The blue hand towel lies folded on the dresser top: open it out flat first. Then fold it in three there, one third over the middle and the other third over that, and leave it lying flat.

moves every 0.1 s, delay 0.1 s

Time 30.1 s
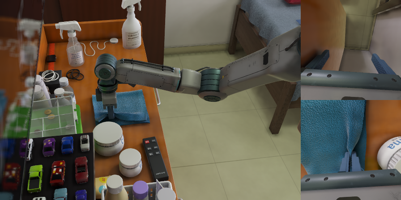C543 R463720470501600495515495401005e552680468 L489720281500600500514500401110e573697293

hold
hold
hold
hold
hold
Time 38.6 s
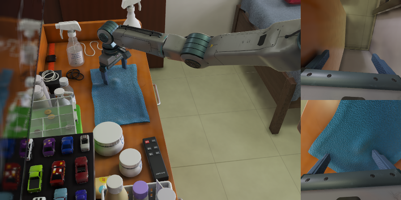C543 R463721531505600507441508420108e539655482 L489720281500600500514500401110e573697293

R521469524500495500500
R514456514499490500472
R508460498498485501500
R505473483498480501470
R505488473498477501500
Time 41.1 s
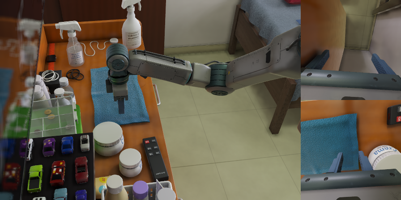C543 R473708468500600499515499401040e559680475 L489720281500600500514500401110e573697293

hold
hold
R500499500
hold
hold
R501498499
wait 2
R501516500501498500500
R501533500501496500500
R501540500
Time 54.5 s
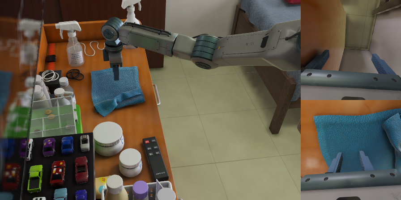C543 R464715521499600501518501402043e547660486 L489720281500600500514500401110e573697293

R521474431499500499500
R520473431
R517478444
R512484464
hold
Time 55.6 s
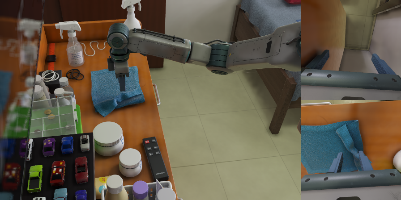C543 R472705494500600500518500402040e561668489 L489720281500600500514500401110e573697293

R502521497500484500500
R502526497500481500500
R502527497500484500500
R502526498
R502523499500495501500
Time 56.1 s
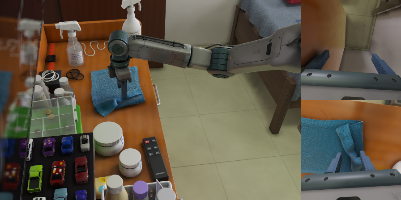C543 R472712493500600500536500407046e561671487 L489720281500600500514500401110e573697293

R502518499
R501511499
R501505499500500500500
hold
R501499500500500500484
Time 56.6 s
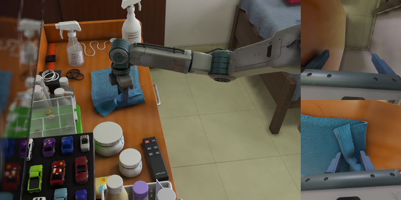C543 R472720493500600500540500408046e562673485 L489720281500600500514500401110e573697293

hold
hold
hold
hold
R501498499
R501498499500500500484
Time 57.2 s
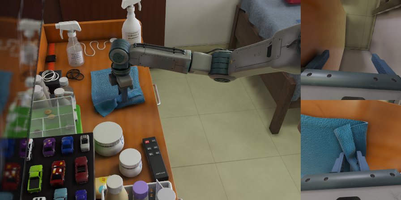C543 R472720493500600500540500408030e562673485 L489720281500600500514500401110e573697293

hold
R501498499500500500493
R501498499500500500493
hold
hold
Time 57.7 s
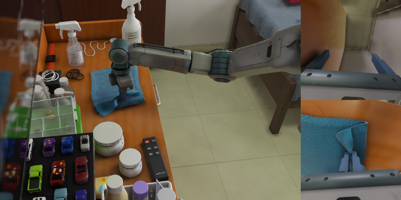C543 R472720493500600500540500408007e562673485 L489720281500600500514500401110e573697293

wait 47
R503488494500504500500
R507474486500510500500
R508469484500512500500
R507476488
hold
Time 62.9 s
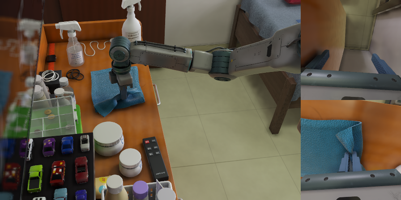C543 R473715490500600500533500406007e563672486 L489720281500600500514500401110e573697293

R502495497
hold
hold
hold
hold
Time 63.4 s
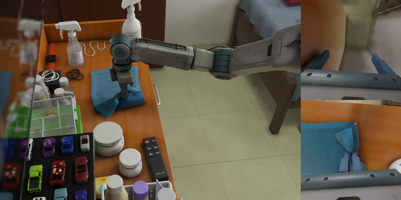C543 R474712489500600500529500404007e563672487 L489720281500600500514500401110e573697293

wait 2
R502491488500503500500
R503484477500505500500
R505486465500507500500
R505494460500507500500
R505506459500507500500
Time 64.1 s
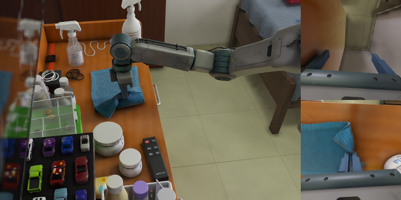C543 R475709484500600500526500403007e563673486 L489720281500600500514500401110e573697293

R505516462500506500500
R504525467
R504530474500503500500
R503524483
hold
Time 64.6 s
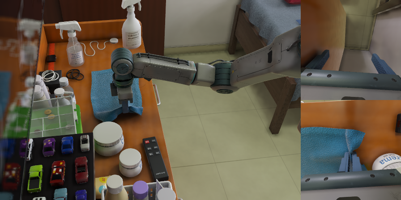C543 R476715470500600500519500402007e564681477 L489720281500600500514500401110e573697293

R502504496
hold
hold
hold
hold
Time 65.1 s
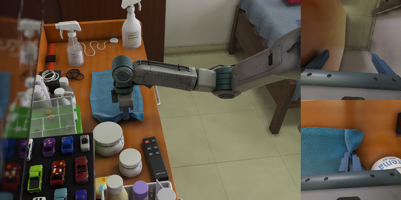C543 R477719468500600500518500402007e565683475 L489720281500600500514500401110e573697293

hold
hold
hold
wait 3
R501503499
R501507498500502500517
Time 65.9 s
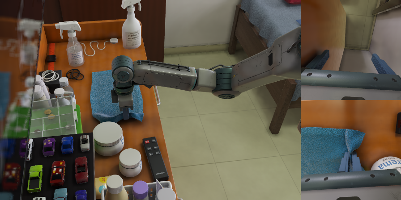C543 R477719468500600500518500402007e565683475 L489720281500600500514500401110e573697293

R502508494
R502505490500501501540
R503502486500500501540
R503500485
R503499488
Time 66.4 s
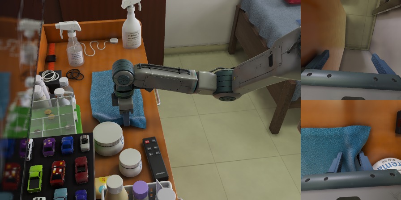C543 R477722465500600499516499401048e566685473 L489720281500600500514500401110e573697293

R502497492
R501486497
R499474500500501500492
R495461504
R492456507500502500500
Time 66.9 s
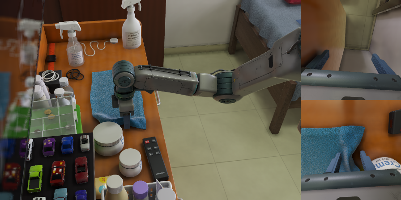C543 R477719463500600500516500401048e565685472 L489720281500600500514500401110e573697293

R493464506
R496478504
hold
hold
hold
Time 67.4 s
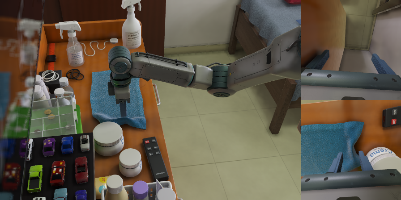C543 R475708465500600499515499401040e561681475 L489720281500600500514500401110e573697293

hold
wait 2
R496506496500501500496
R490514494499502499493
R486521491498503499500
R485524490
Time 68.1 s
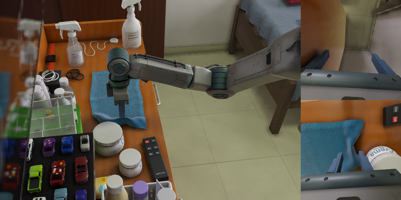C543 R473710464500600499513499401037e560682473 L489720281500600500514500401110e573697293

R489525493498502500500
R494525495499501500500
R498522498
R501519499500500500491
R501512502
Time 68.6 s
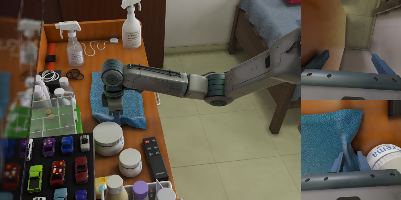C543 R469720462501600497511497401025e557684467 L489720281500600500514500401110e573697293

R501505504500500500490
R500501507501500501490
R500500508502500501496
hold
hold
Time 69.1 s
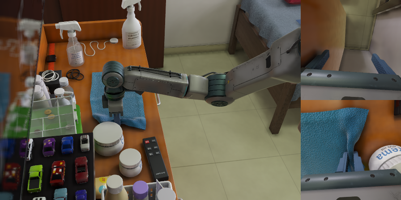C543 R469722464500600498511498401013e558684467 L489720281500600500514500401110e573697293

hold
R502500501501500500493
R502500501500500499493
hold
hold
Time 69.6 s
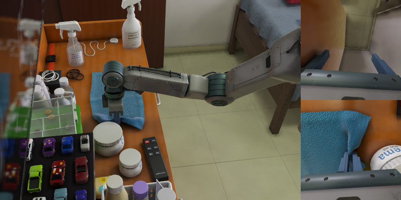C543 R469722464500600499511499401009e558684467 L489720281500600500514500401110e573697293

R501500500500500500500
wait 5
R501484508501500500500
R500469516502500500500
R498459528
R497460536
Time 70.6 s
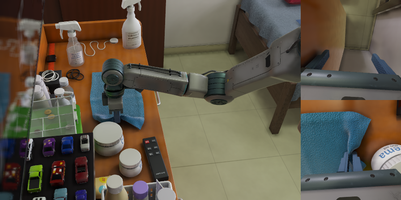C543 R469720466500600499511499401009e557683469 L489720281500600500514500401110e573697293

R497470543
R496481549
R496494551
R495505550
R497520544
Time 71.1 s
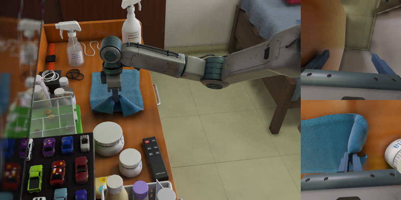C543 R467709483500600500511500401009e555674479 L489720281500600500514500401110e573697293

R497528535
R499525522
R500515512
R501505504
hold
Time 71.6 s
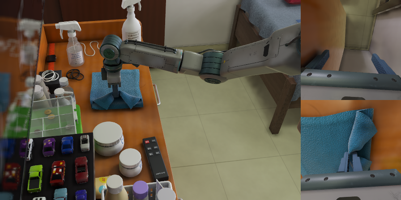C543 R465718496501600500511500401009e554671481 L489720281500600500514500401110e573697293

hold
hold
R501498499501500500513
hold
R501498499
R501498499500500500500
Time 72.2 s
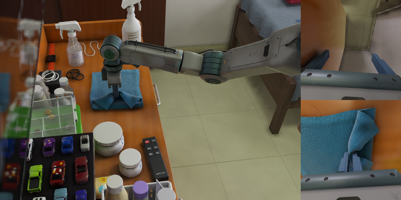C543 R465718496500600501511501401009e554672481 L489720281500600500514500401110e573697293

hold
hold
R501497500500500500510
R501493502
R501487504
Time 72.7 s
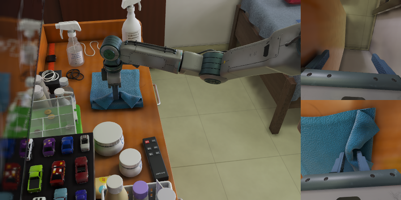C543 R465718496501600501511501401032e554672481 L489720281500600500514500401110e573697293

R501475503
R501466500500501500493
R503471493502507500500
R505482486504513500486
R507494481505518500500
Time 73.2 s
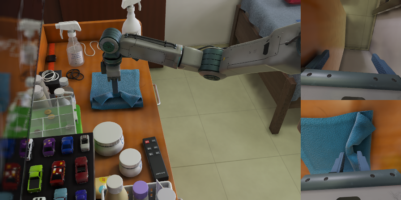C543 R465710497501600501510501400032e554669483 L489720281500600500514500401110e573697293

R507500480506521500480
R508502480506522500500
R508502481506521500500
R506500485505515500500
hold
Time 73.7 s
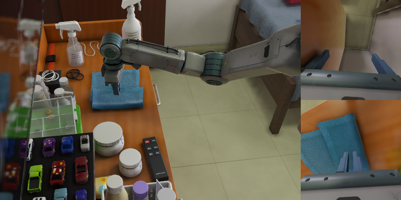C543 R468710490502600508484509402011e555673480 L489720281500600500514500401110e573697293

hold
hold
R501499499
hold
R501498502499499500506
R499497517498496500500
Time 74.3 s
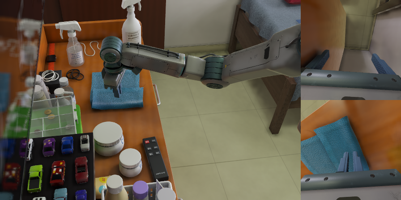C543 R468710488503599511476511403011e555675478 L489720281500600500514500401110e573697293

R496497535497492500512
R494496550497489500500
R494496557496488500518
R494496559496487501500
R494496559496487501524
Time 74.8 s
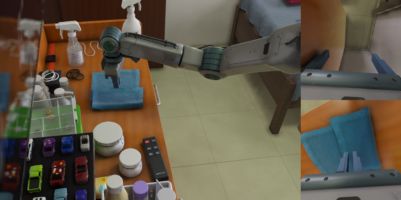C543 R466710503502600507488507401011e554669483 L489720281500600500514500401110e573697293

R494495559496487501500
R494495559496487501506
R493495559497487501500
R494496556497488501500
R496496540498491501500
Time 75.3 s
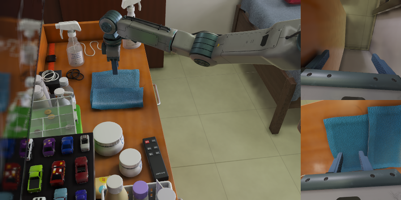C543 R463709526501600501505501400040e546658487 L489720281500600500514500401110e573697293

R499497522
hold
R502497502501499500500
hold
hold
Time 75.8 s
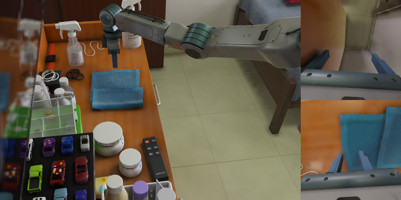C543 R462708534500600499511499401040e539649487 L489720281500600500514500401110e573697293

R501516499
R501532500
R501539500500500502500
R501532500500500504500
R501522499500500506500
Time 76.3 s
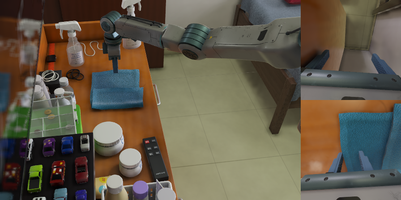C543 R462717535500600499511499401040e537649485 L489720281500600500514500401110e573697293

R503514499500500506493
R503507497500500503500
R502503495501500499482
R502500493501500496500
R502500491501500495490
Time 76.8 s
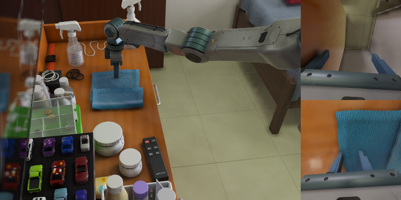C543 R462722534496600500512500401028e539652485 L489720281500600500514500401110e573697293

R502499491501500496490
R502499490
hold
hold
R502499497
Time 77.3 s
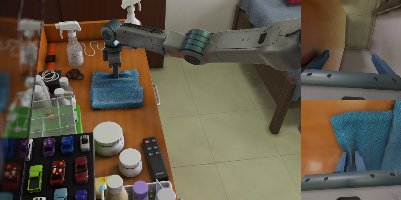C543 R462722532500600501512501401013e538653483 L489720281500600500514500401110e573697293

R502500498499500500494
R502499498499500500494
hold
hold
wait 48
R503484490
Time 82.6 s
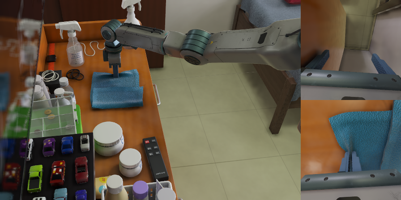C543 R462722531500600500512500401006e538653483 L489720281500600500514500401110e573697293

R504469479
R506461467
R507462458
R508472450
R508481445
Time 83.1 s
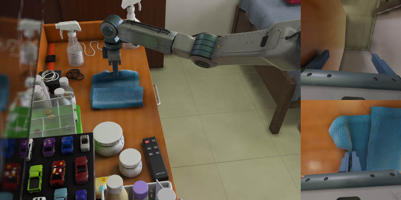C543 R463712522500600500512500401006e546659486 L489720281500600500514500401110e573697293

R508492443
R507501444
R507513449
R506521456
R505520470
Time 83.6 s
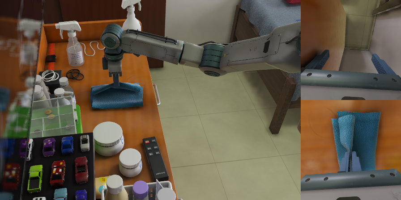C543 R466712501500600500512500401006e554667485 L489720281500600500514500401110e573697293

R503512483
R501504493500500500500
R501500497
hold
hold
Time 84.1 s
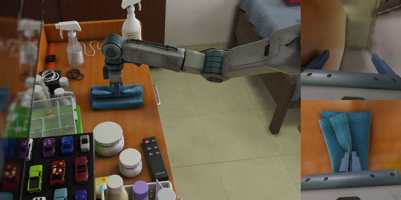C543 R467716496500600500512500401005e556671482 L489720281500600500514500401110e573697293

R501498499500500500517
hold
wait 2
R501497499500500500510
R502493497
R502487496
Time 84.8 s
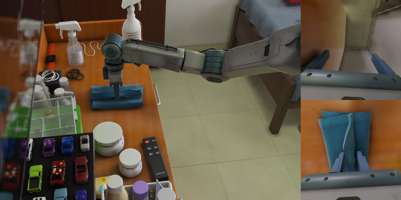C543 R467716495500600500512500401033e556671482 L489720281500600500514500401110e573697293

R502474498
R503464501
R502468503
R502479502
hold
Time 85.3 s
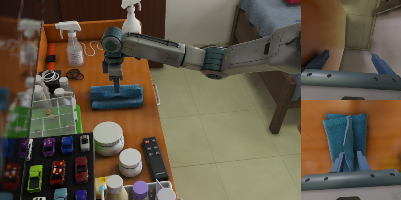C543 R467708495500600500512500401033e556669485 L489720281500600500514500401110e573697293

hold
hold
R501498499500500500468
hold
hold
hold
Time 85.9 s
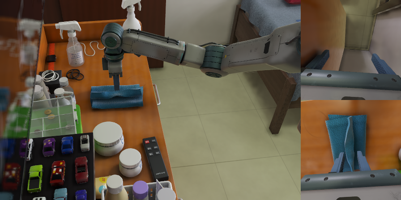C543 R467706496500600500512500401033e555668485 L489720281500600500514500401110e573697293

hold
hold
R501499501
R500502508496500500500
R499505517492500500500
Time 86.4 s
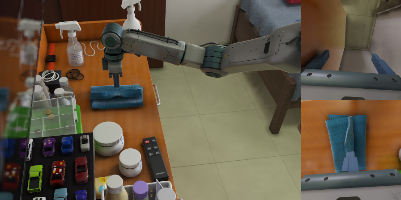C543 R467706496500600500512500401000e555668485 L489720281500600500514500401110e573697293

R498508525488500499500
R497511528487500499500
R498514522490500499500
R499519514
R500524506
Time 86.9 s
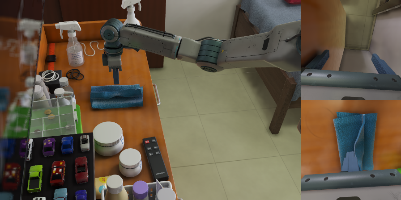C543 R466711505502599485512485402000e552663487 L489720281500600500514500401110e573697293

R501526502500500500513
R501522500
R501515499500500500530
R501507495
R502501491500500501519
